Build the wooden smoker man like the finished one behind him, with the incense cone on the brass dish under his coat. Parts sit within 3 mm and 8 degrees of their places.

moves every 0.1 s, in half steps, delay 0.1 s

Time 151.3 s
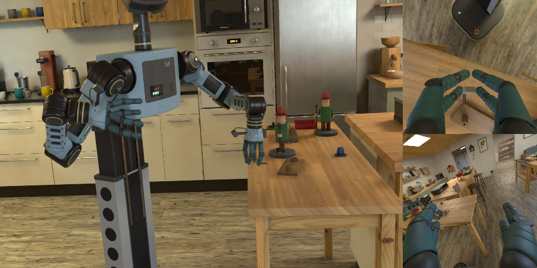C513 R453561575597519517510533406112t519434631i519566631m481566631r481434631e382594626 L544634694491600498477500597003t519511628i519492627m481481631r481519631e524580768

B494507499
B493508500
B493508500
B493508500
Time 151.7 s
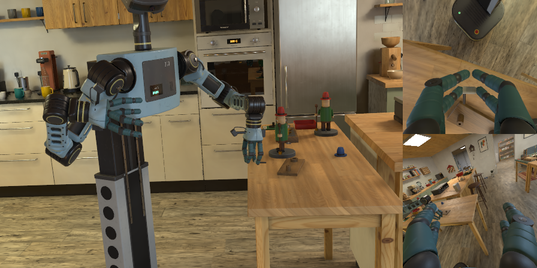C513 R453561578597519517510533406112t519434631i519566631m481566631r481434631e382594630 L543634698491600498477500597003t519511628i519492627m481481631r481519631e523580771

B493508499
B493508500
B494507500
B495506500
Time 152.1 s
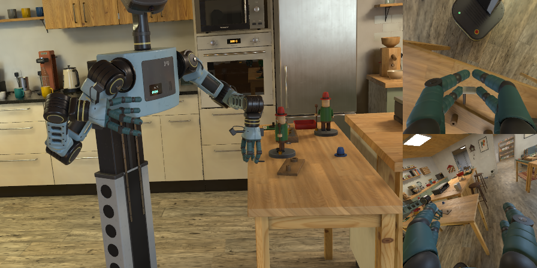C513 R452561583597519517510533406112t519434631i519566631m481566631r481434631e381594634 L542634702491600498477500597003t519511628i519492627m481481631r481519631e522580776

B495506500
B496505500
B497503500
B498502499
